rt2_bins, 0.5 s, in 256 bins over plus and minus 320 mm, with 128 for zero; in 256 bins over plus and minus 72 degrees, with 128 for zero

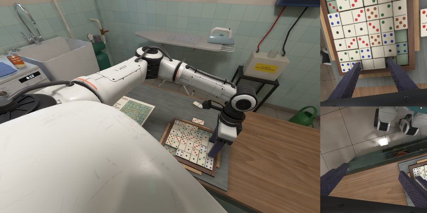R 322 -188 271, 0 0 -100, 0 100 0, 128. L 442 83 49, -9 -4 -99, 90 42 -10, 68. Base. Head 49 46. Camera 123 60 532, 46 52 -72, 75 -66 0

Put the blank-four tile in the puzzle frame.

0 128 128 128 128 128 128 0 149 151 135 132 125 161 119 128 128 128 128 128
